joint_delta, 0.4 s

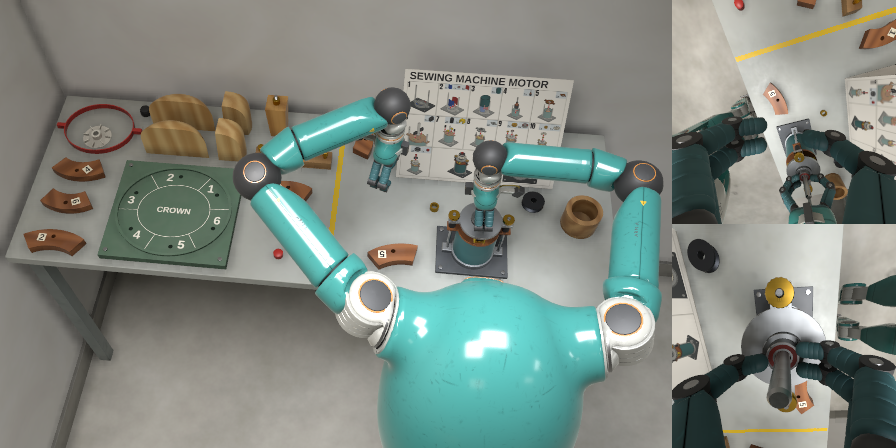R joints 104 36 -76 102 93 -92 -93, 414 -8 175, 2 -8 -100, -100 -1 -2, 26, tips 0 -24 129, 12 19 131, -12 19 131. L joints 107 77 -68 113 -69 98 44, 414 224 306, 0 0 -100, 95 -30 0, 33, tips 0 26 130, 12 -24 131, -12 -24 131. Torso joints 460. Base. Camera -562 209 1668, 52 7 -85, 12 -99 -1

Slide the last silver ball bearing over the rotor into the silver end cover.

R495504503505497508500485t500506498i500495498m500495498 Li500500500m500501500 B500500500
